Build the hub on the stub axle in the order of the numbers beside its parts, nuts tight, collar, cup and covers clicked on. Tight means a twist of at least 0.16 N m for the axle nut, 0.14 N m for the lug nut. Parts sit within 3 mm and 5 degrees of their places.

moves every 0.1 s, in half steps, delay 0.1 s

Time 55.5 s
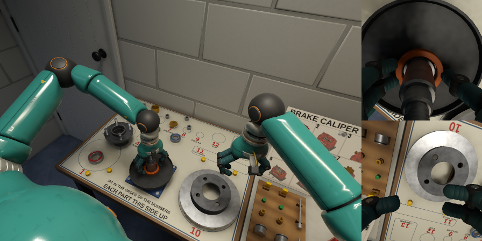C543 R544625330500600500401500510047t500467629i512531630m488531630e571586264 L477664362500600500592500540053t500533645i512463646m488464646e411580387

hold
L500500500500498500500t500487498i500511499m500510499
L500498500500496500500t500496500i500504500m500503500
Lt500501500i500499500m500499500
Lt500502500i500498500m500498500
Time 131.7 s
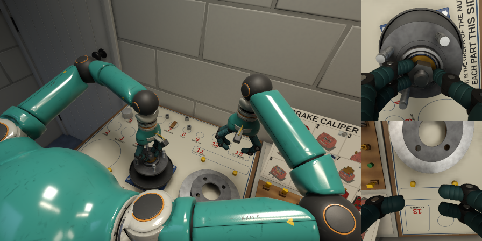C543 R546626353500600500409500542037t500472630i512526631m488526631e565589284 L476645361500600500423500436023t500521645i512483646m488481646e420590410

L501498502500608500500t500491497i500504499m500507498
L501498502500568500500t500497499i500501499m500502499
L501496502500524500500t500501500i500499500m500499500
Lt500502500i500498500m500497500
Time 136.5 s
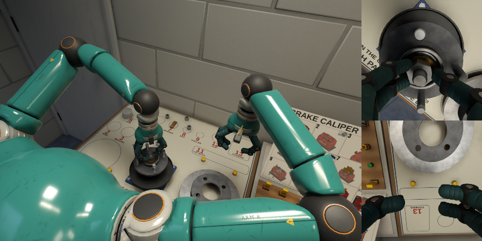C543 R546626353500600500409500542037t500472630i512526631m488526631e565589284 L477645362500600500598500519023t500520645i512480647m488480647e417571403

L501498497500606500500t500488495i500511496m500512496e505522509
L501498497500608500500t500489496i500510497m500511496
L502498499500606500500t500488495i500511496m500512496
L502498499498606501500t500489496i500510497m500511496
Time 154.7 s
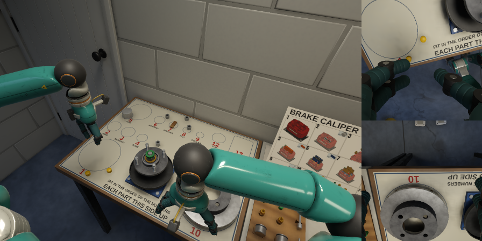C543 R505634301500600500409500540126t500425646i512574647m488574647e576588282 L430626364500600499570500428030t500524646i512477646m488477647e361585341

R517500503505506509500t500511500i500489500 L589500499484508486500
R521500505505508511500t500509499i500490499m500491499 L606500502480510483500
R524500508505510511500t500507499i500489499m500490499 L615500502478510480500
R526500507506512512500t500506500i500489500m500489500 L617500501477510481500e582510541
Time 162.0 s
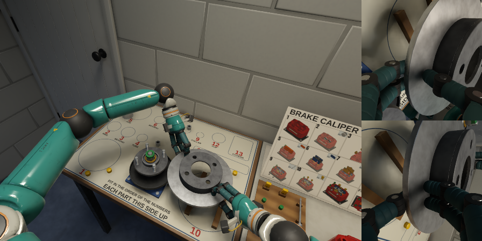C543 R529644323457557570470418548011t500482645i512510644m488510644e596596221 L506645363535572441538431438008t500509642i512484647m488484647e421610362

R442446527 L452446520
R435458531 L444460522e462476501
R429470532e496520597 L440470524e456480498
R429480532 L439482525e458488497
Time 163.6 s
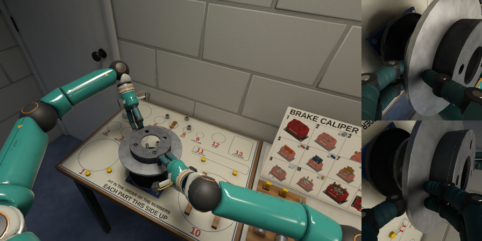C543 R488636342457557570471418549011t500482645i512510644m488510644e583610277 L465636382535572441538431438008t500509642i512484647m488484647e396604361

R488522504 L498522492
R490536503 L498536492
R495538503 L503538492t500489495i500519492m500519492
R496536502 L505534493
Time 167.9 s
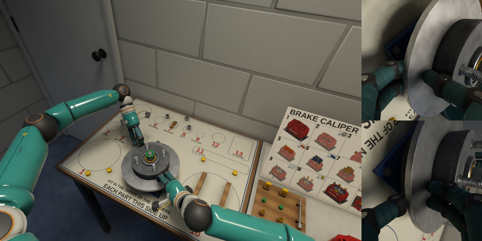C543 R487659341456556571471417547013t500483645i512513645m488513645e583630275 L464660381536572441537431438011t500510641i512482647m488482647e393615360

R504500494i500503500 L498506505t500504501i500497500m500497500
R506500490t500497500i500503500m500503500 L496504509t500505501i500496500m500496500
R511498486t500499500i500502500 L490502516t500508503
R514496479t500497500i500504500m500504500 L487498522t500511504
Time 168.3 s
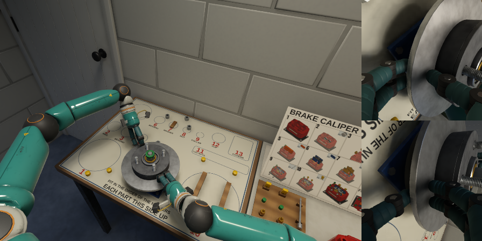C543 R488659339457557570470418548019t500480644i512517645m488517645e583629274 L463661383535573441538432438019t500515642i512479647m488479647e393615361

R516490474t500497501i500505501m500505501 L483490529t500512504
R517482471t500497501 L483482529t500504502
R516474478497500499500t500498501i500503501m500503501e511496478 L492472515500496500500i500500499m500500499
R512468487495498498500t500498500i500502501e495552482 L499464503501492502500
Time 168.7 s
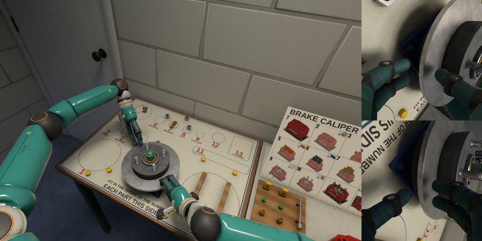C543 R491657334457557570470418548027t500478645i512521646m488521646e587627269 L460658388535573442538432438031t500525646i512477647m488477647e396614361

R513468491494498496500e480590488 L502462499503492501500
R535468484487500493500t500501500e485566488 L504446495504484503500
R570460471475500486500t500501500e517482476 L508412489506468504500
R592456460468500481500e539418467 L513404482509450509500
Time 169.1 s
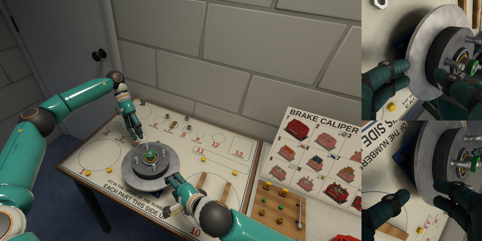C543 R498649330460565565466424555029t500477645i512522646m488522646e585639266 L461647388540575448546434441029t500523646i512478646m488478646e393610360

R594456456467500479500 L520434474509430513500
R591460458468500481500e518448477 L526466471508416516500e424444460
R585462463469500482500e522434464 L527484473506416517500
R581466465469500484500e520420460 L525496474505420518500
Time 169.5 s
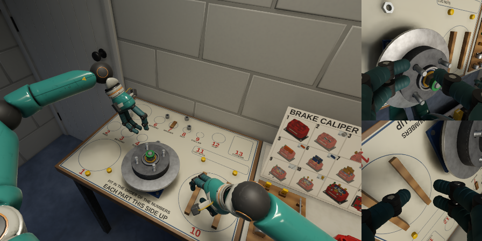C543 R518641321471584546455446571028t500477645i512522646m488522646e592625258 L466634384552583480578445471029t500523646i512478646m488478646e377597354

R581466465471502483500 L525500474502424517500
R579470466471500483500 L527502475498422519500
R579466466470500481500 L528498476496420518500
R583466464470500481500e501454484 L530500476491416518500
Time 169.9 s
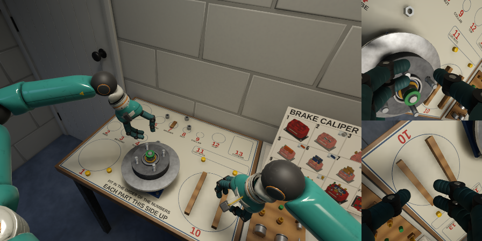C543 R537634313483595527450468581028t500477645i512522646m488522646e595611251 L472634379542590510588456520029t500523646i512478646m488478646e375590351

R587466464469500480500e502436472 L531500477489410519500
R579470466470500481500 L533498476487406518500
R564476472477500485500 L536500475483400515500
R543486483486500489500e496458479 L537502476480398513500e562490511
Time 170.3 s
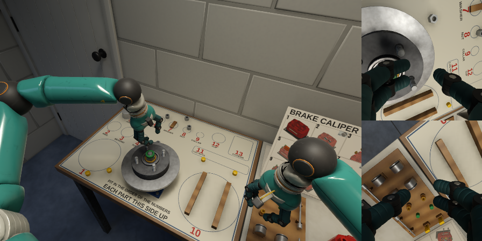C543 R555628305497600505447494585028t500477645i512522646m488522646e596600246 L478634374518596523558471576029t500523646i512478646m488478646e391583355

R519492493e497460481 L537498476477396507500e590478501
Re499488494 L534498474473396505500e579476496
R498500501500500500500 L535496476475398499500e558484495
L528502481480410497500
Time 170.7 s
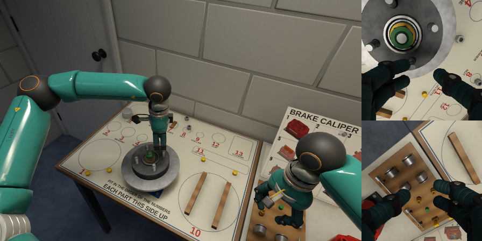C543 R559626303500600501447499585028t500477645i512522646m488522646e595594243 L486634368499599510487490599029t500523646i512478646m488478646e410578356

L522500486486430494500
L512500489491456496500
L504500495496482497500
L502500499
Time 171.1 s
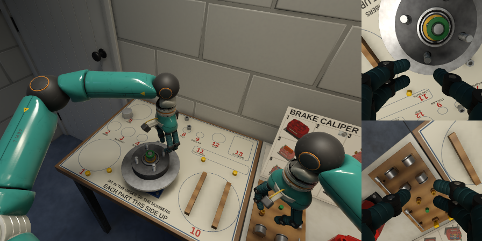C543 R559626303500600501447500585028t500477645i512522646m488522646e595594244 L490634365499600500445499583029t500523646i512478646m488478646e416578356

hold
hold
B503501500
B513504500
B526508500
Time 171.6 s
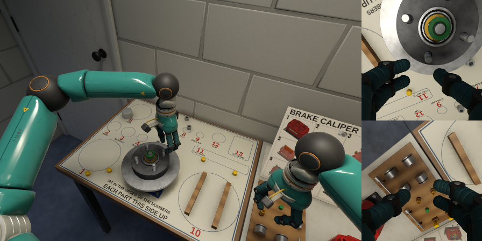C543 R559626303500600501447499585028t500477645i512522646m488522646e595594244 L490633365500600500445500583029t500523646i512478646m488478646e416578356

R502502508 B539512499
B549516499
B555518500
B556518500
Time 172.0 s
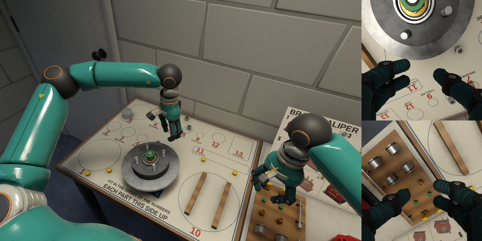C543 R561626320500600501447499585028t500477645i512522646m488522646e597594260 L493633381500600500445500583029t500523646i512478646m488478646e418578373

B553517499
B547515499
B537512500
B525508500
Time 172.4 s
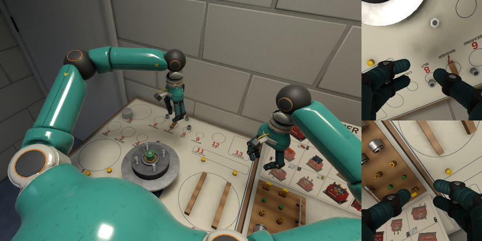C543 R565626345500600500448500585028t500477645i512522646m488522646e601594284 L496634407500600500445500583029t500523646i512478646m488478646e422578397

B511503500
hold
hold
hold
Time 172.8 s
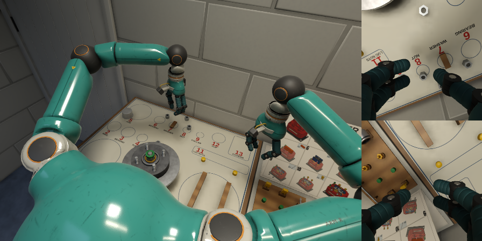C543 R566626352500600500448500585028t500477645i512522646m488522646e602594292 L497634413500600500445500583029t500523646i512478646m488478646e423578404

hold
hold
hold
hold
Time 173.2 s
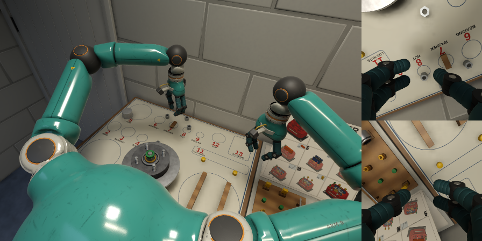C543 R566626351500600501448500585028t500477645i512522646m488522646e602594291 L497634413500600500445500583029t500523646i512478646m488478646e423578404

L509514518
L518532540
L528548560
L535556572
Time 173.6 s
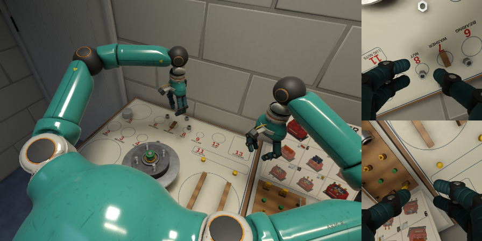C543 R566626351500600501448500585028t500477645i512522646m488522646e602594291 L499637417500600500445500583029t500523646i512478646m488478646e425580405

L537562580
L538562582
L538560577502498499500
L536556574
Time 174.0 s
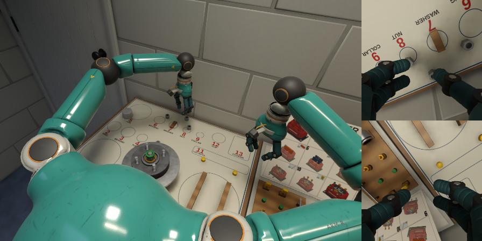C543 R566626351500600501448500585028t500477645i512522646m488522646e602594291 L507650434499600499445500583029t500523646i512478646m488478646e438590406

L528546560
L520534544
L512516523
L504504507
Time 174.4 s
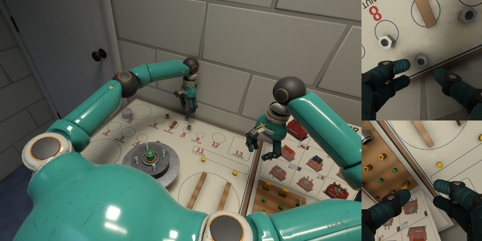C543 R566626351500600501448500585028t500477645i512522646m488522646e602594291 L512661447500600499444500583029t500523646i512478646m488478646e453600402

L501500502
hold
hold
L500508496500478500500
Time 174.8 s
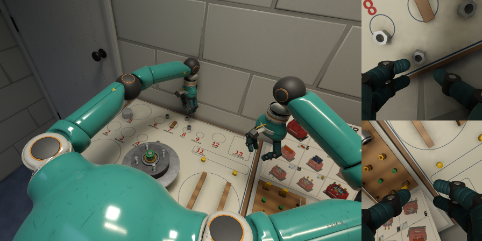C543 R566626351500600501448500585028t500477645i512522646m488522646e602594291 L513661448500600500444500583029t500523646i512478646m488478646e455601401

L498518492499460498500
L498532492499462498500
L499544494500470500500
L501546497500484500500
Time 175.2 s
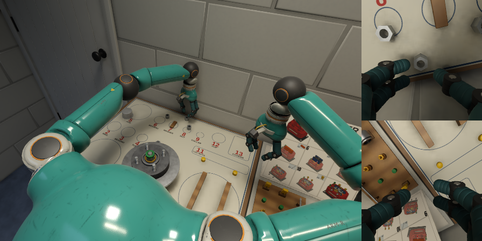C543 R566626351500600501448500585028t500477645i512522646m488522646e602594291 L513667446500600500426500567029t500523646i512478646m488478646e452602402

L500542500t500495499i500503500m500503500
L500526500t500494499i500504500m500504500
L500510500500500500500t500495500m500504500
Lt500496500i500504500m500504500
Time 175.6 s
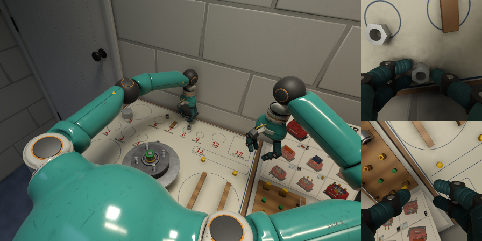C543 R566626351500600501448500585028t500477645i512522646m488522646e602594291 L513674446500600500423500564022t500519645i512480646m488480646e452607403

L502500499t500496500i500504500m500504500
Lt500495500i500504500m500504500
Lt500501500i500504500m500504500
Lt500498499i500501499m500501499
Lt500494497i500504498m500504498
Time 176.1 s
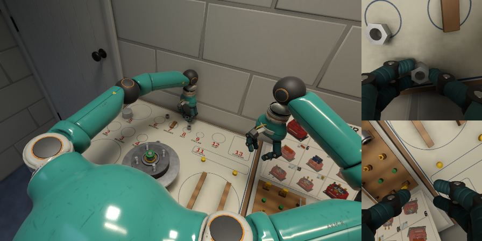C543 R566626351500600501448500585028t500477645i512522646m488522646e602594291 L513674446500600500423500564016t500516646i512483647m488483647e453607403

Lt500489496i500505498m500505498
Li500506498m500506498
hold
Li500507498m500507498
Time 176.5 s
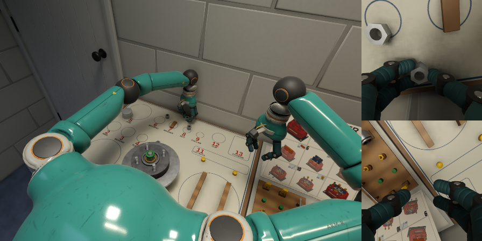C543 R566626351500600501448500585028t500477645i512522646m488522646e602594291 L513674446500600500423500564014t500515645i512484646m488484646e453607403

L499496498t500493497
L496474493500504500500
L491450487500514500500
L477442465500536500500
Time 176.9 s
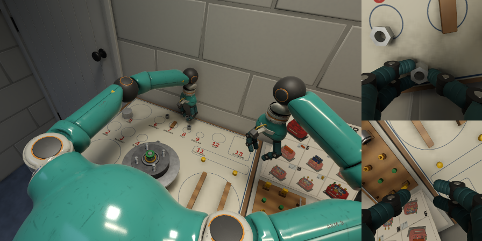C543 R566626351500600501448500585028t500477645i512522646m488522646e602594291 L512670445500600500425500566013t500514645i512484646m488485646e451605403

L466444443500556500500
L459444429498568501500
L453442418498580501500e422450511
L450442411498586501500e428452504
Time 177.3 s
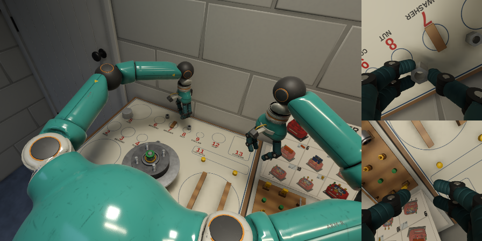C543 R566626351500600501448499585028t500477645i512522646m488522646e602594291 L505658432500600500460500592013t500515645i512484646m488485646e437595407

L450442411498586501500
L450442411498586501500
L451442413498586501500
L451442413500586500500
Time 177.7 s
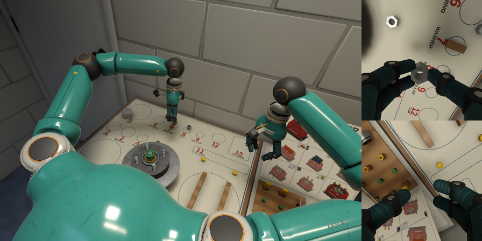C543 R566626351500600501448500585028t500477645i512522646m488522646e602594291 L494644413500600500524500597013t500515645i512484646m488485646e421586407

L452444415500586500500
L460450426499574503500
L470464446499554503500
L481478467498532501500e487486493
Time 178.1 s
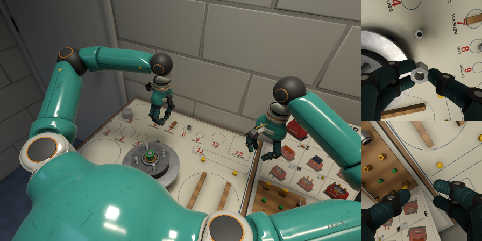C543 R566626351500600501448499585028t500477645i512522646m488522646e602594291 L485633396500600501574499568013t500515645i512484646m488485646e411581405

hold
L499498498498502501500
hold
hold
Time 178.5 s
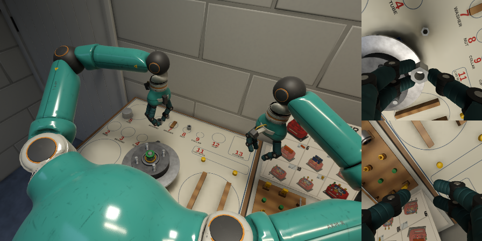C543 R566626351500600501448500585028t500477645i512522646m488522646e602594291 L483631393500600500580500560013t500515645i512484646m488485646e410579404

B494500500
B482502500
B467504500
B457504500
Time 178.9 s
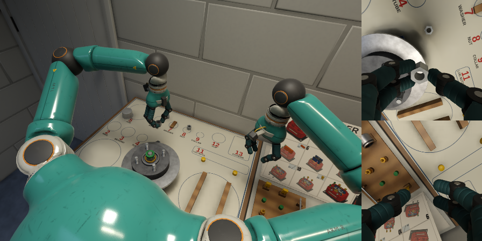C543 R564627348500600500448500585028t500477645i512522646m488522646e600594288 L481632389500600499580501560013t500515645i512484646m488485646e408579402

B456504501
B464504501
B480502500
hold
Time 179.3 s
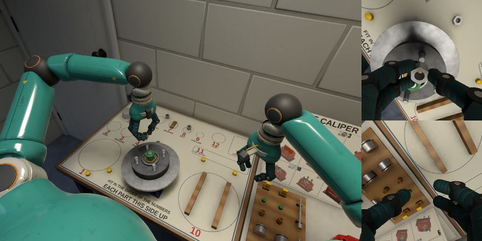C543 R554626332500600501447499585028t500477645i512522646m488522646e591594273 L472631374500600500580500560013t500515645i512484646m488485646e398579386

hold
hold
hold
hold
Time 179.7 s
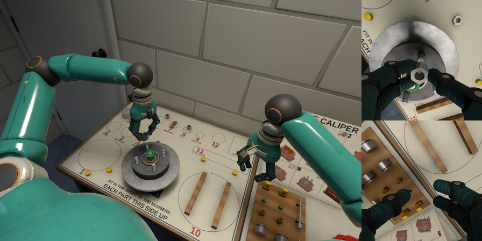C543 R554626332500600501447500585028t500477645i512522646m488522646e590594272 L472631374500600500580500560013t500515645i512484646m488485646e398579385

hold
hold
L501510502
L504520503499500503500
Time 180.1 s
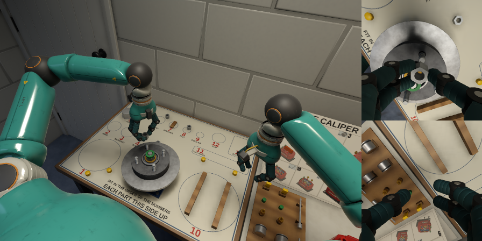C543 R554626332500600501447500585028t500477645i512522646m488522646e590594272 L472631374500600500580500560013t500515645i512484646m488485646e398579385

L504526503
L505526504
L502526504
L500528500498500501500
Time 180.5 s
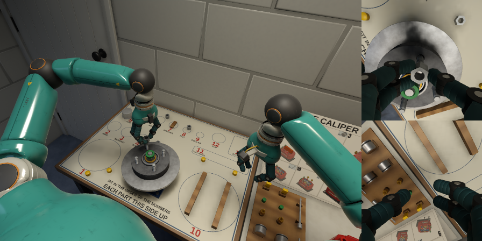C543 R554626332500600501447500585028t500477645i512522646m488522646e590594272 L472637374499600499580501560013t500515645i512484646m488485646e399582386

L500530500
L500532500
L500530500
L500522500
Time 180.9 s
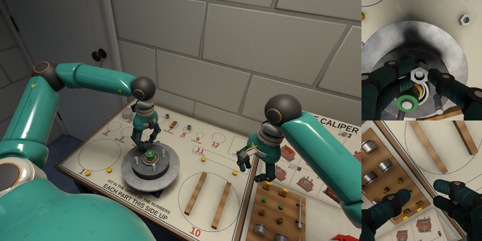C543 R554626332500600501447500585028t500477645i512522646m488522646e590594272 L472644374498600499580502560013t500514645i512484646m488485646e399585387

L500512500
L500504500
hold
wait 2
L500500500502550499500
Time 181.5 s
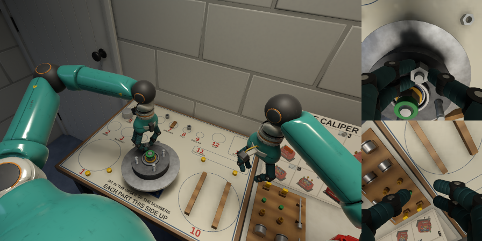C543 R554626332500600501447500585028t500477645i512522646m488522646e590594272 L472646374498600499580502560013t500514645i512484646m488485646e400586388

L500500500503600496500t500492497i500508497m500507497e496508502
L500500500501616497500
L499500498499618498500
L500500500500618500500t500491497i500507498m500507498e499510503
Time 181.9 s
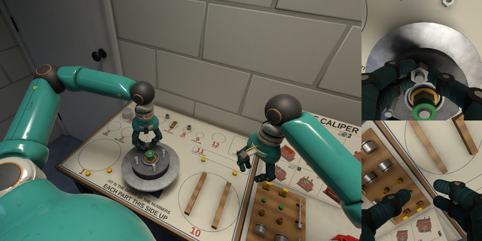C543 R554626332500600501447499585028t500477645i512522646m488522646e590594272 L472646374500600500599500517013t500515645i512485646m488485646e399588388

L500500500500610500500
L500500500500572500500
L500500500500530500500t500493497i500505498m500505498
L501498502500508500500t500498499i500502499m500502499
